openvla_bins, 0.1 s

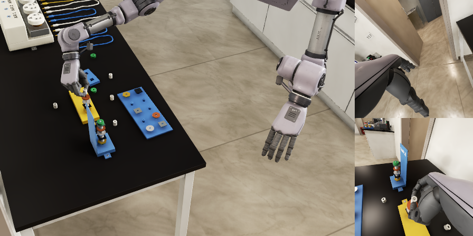R -359 -96 1730, 38 71 60, -30 71 -64, 3, tips 15 32 108, 22 57 110, 5 45 65, -12 41 58, -27 39 52. L 296 73 1332, -5 71 70, 55 -57 62, 96, tips 15 12 123, 26 -105 124, 5 -106 125, -16 -106 122, -40 -102 103. Base. Camera 1285, 5 -71 -70

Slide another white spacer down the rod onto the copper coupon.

128 131 131 128 128 128 0 128 128 128 128 128 128 128 128 128 128 128 128 128 128 128 128 128 128 128 128 128 255 128 128 128 128 128 128 128 128 128 128 128 128 128 128 128 128 128 128
